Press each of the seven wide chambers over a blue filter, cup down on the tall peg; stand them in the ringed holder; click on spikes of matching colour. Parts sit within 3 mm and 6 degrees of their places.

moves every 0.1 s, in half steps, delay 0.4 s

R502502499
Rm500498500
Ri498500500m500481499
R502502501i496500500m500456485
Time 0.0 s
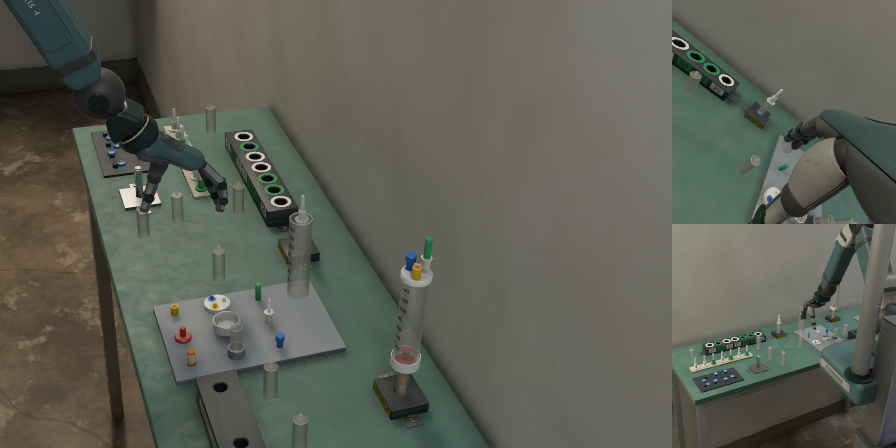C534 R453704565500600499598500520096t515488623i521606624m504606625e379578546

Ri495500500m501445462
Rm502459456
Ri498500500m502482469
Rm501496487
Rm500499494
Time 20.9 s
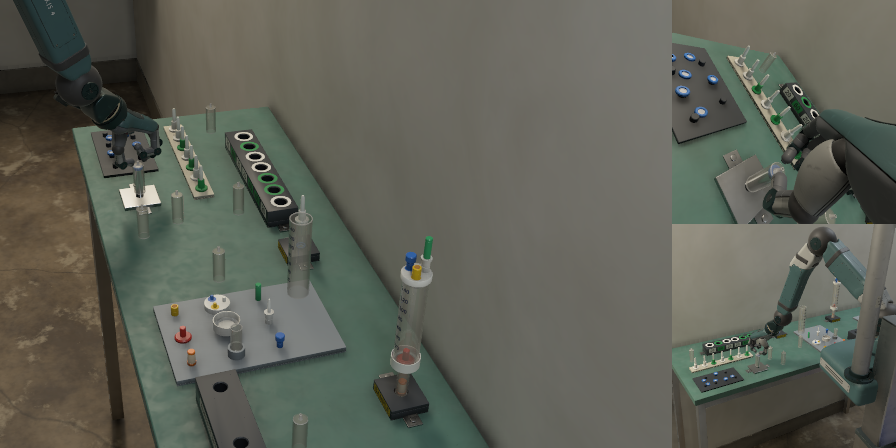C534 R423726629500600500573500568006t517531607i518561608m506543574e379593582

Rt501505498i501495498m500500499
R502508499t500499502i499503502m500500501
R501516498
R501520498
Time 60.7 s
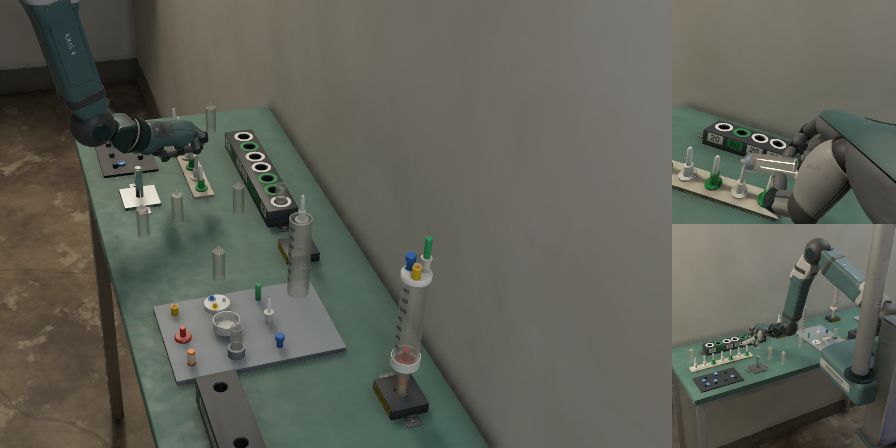C534 R447722634517586548592469523007t518531606i518562608m506544565e389605581

R581504492438460465500
R587506491439460467500
R589510492441460468500
R581512492452468476500
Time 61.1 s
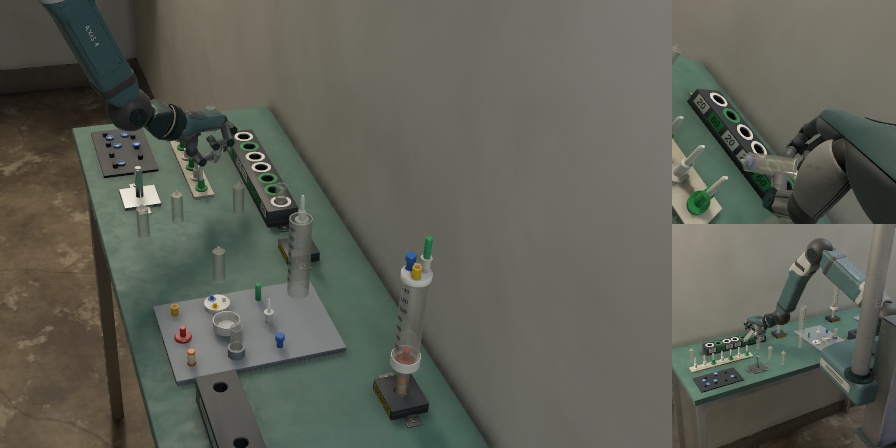C534 R463721632533593515572465560007t518531606i518562608m506544565e392606579

R564512493466478482500
R538506496483488490500
hold
R504502499
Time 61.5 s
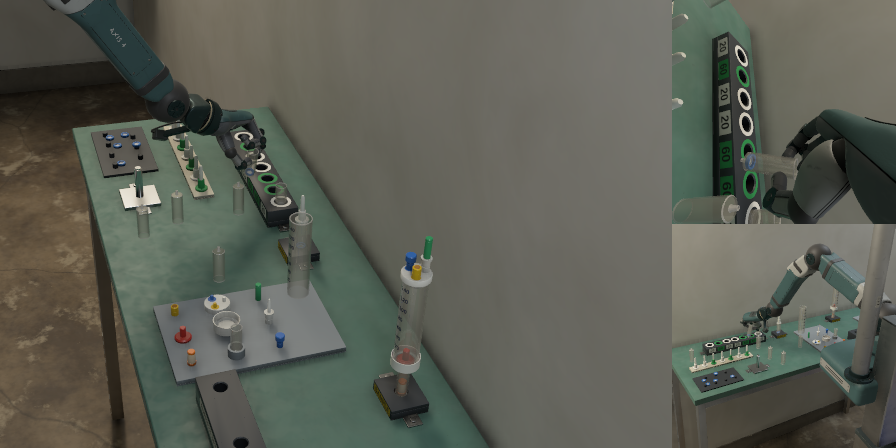C534 R481722630554584489544484589007t518531606i518562608m506544565e396613579

hold
R502504499500500500500
R500510500499498496500
R500516500500496494500
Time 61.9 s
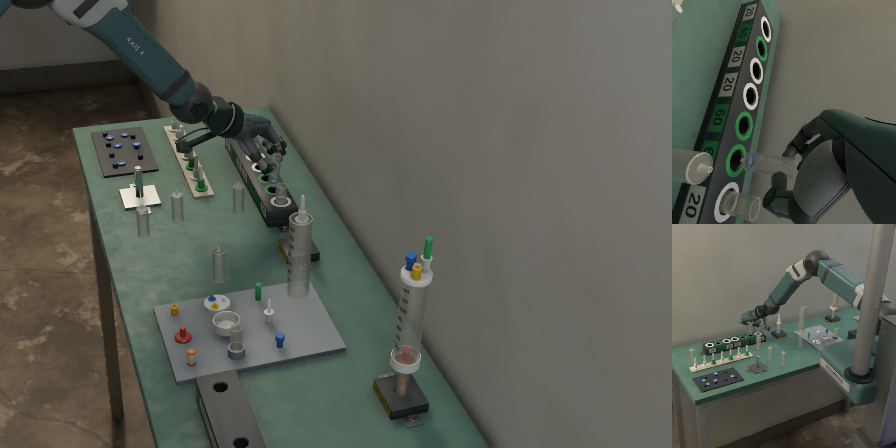C534 R490723629562576482533496594007t518531606i518562608m506544565e399618578

R502520499
R502520499499500498500
R502522499
R502524499
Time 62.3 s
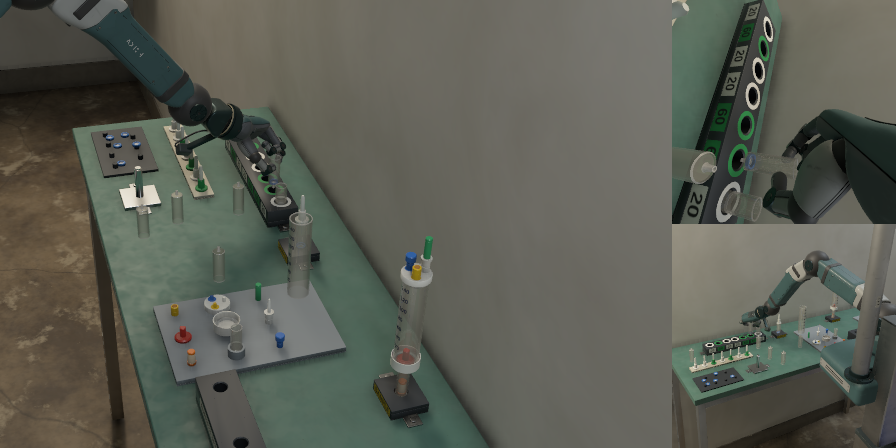C534 R489724629563575482532495595007t518531606i518562608m506544565e399618578

R502528499500500500500
R502530499
R502522499
hold
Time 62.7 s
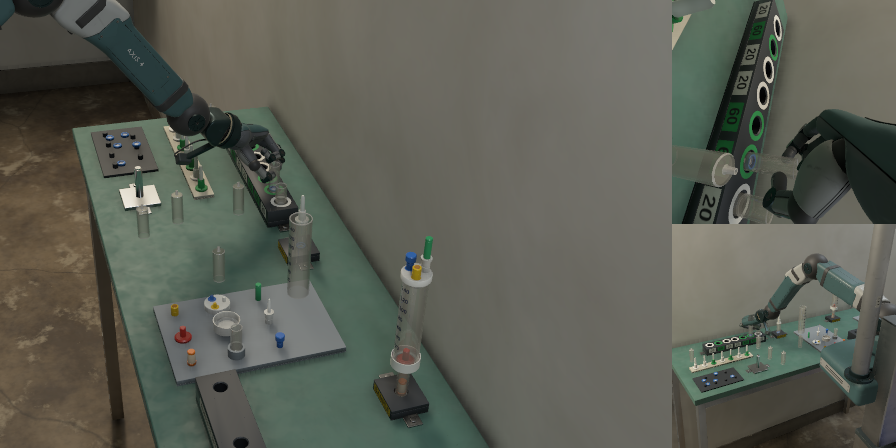C534 R489728628565574482532495595007t518531606i518562608m506544565e400621579

hold
hold
hold
hold
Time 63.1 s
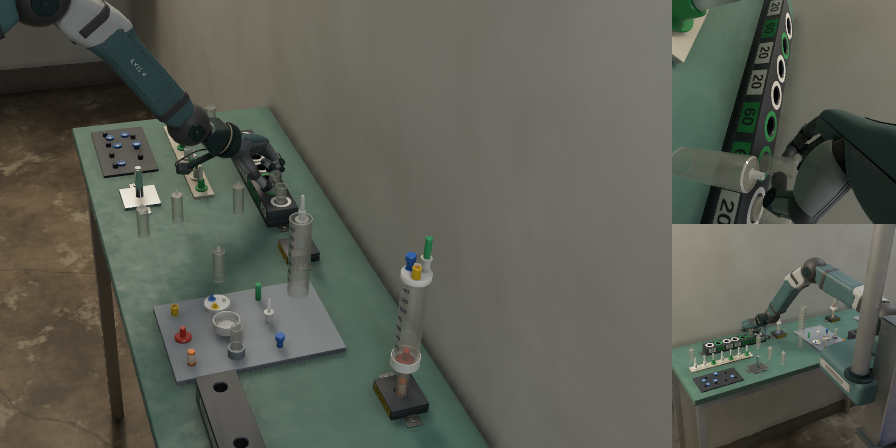C534 R490732628565574482532495595007t518531606i518562608m506544565e401625579

R501504502
hold
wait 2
Ri500498499
Rt499500500i500499500
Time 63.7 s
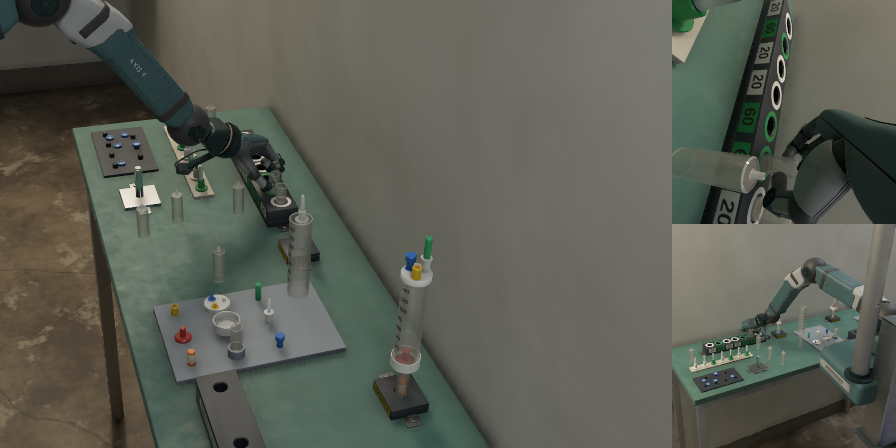C534 R489732629565574483532495595007t518531606i518562608m506544565e401625580

Rt500498500i500502500
Rt500495500i500504500
Rt500495500i500504499
Rt500497500i500504500m500500501
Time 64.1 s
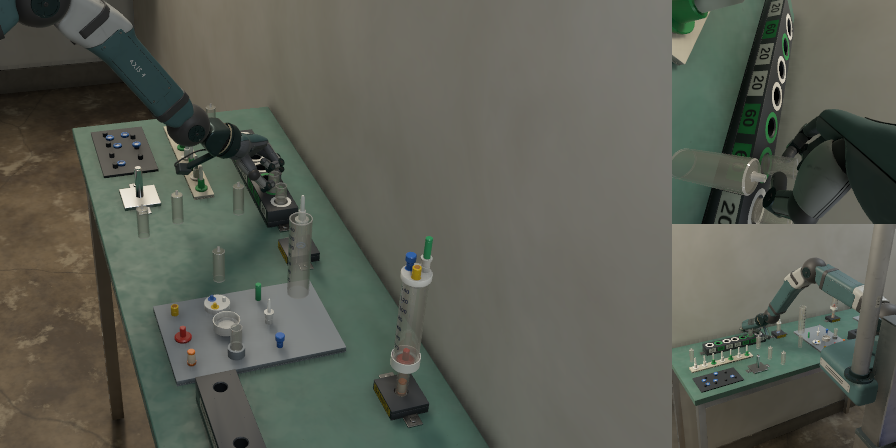C534 R489732629565574483532495595007t518531606i518562608m506544565e401626580

Ri499502500m500500505
Rm500500506
R502490499m500500506
R502468499m500500504
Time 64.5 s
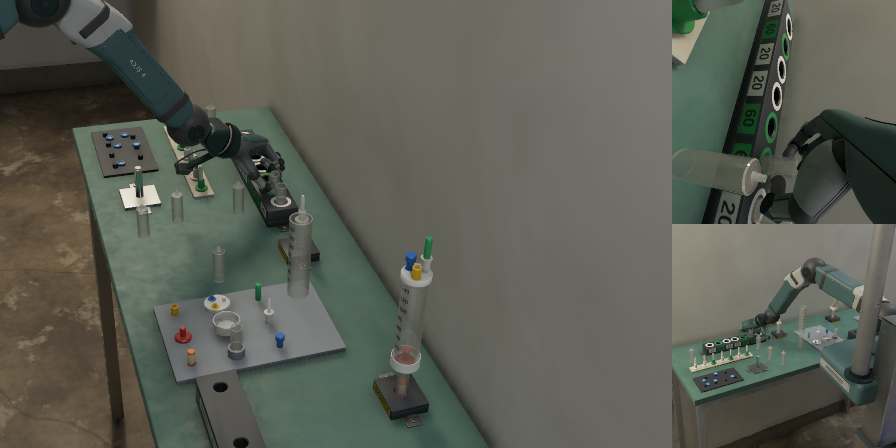C534 R489732629565574483532495595014t518526606i518567608m506544565e401626580

R499454488501502502500t499501500i500499500m500500503
R490454470503506503500
R479462446508512506500t500501500
R470464421513520509500
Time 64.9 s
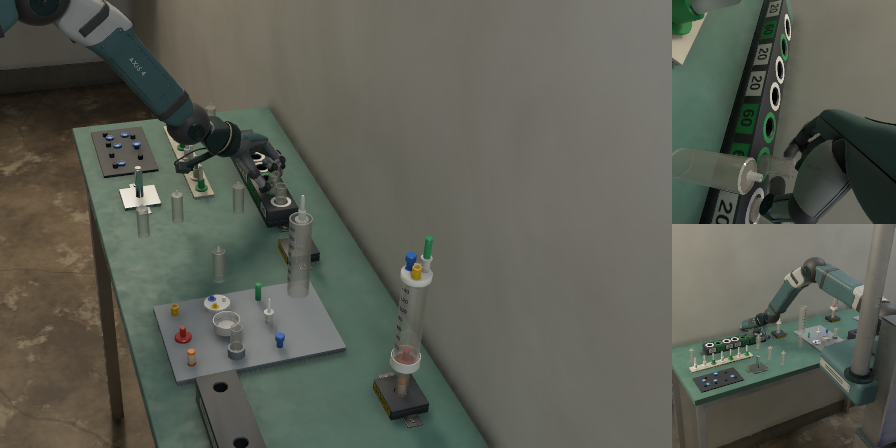C534 R489731629565574483532495595015t518526606i517568608m506543572e400625580

R463468404515524510500
R462470399516526512500
R460476395518530514500
R460480395518532514500
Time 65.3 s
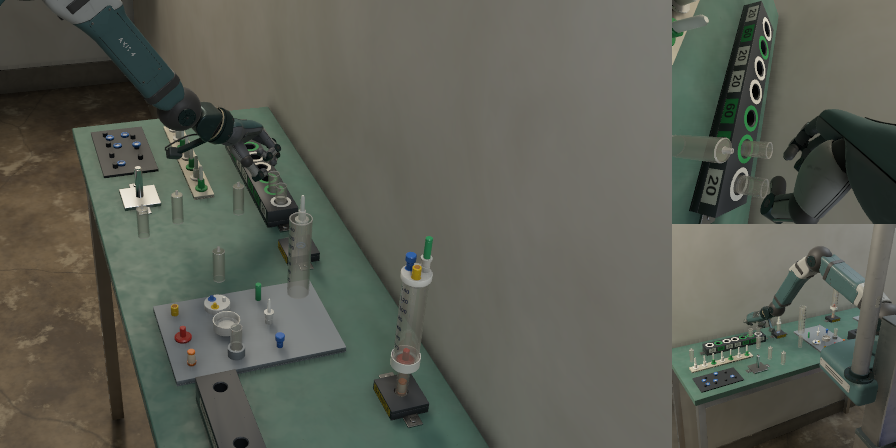C534 R486722623562576482536493593014t517526606i517567608m506543574e398614576

R460482393520532513500
R460484393520534513500
R460486393522536513500
R460486393524540512500
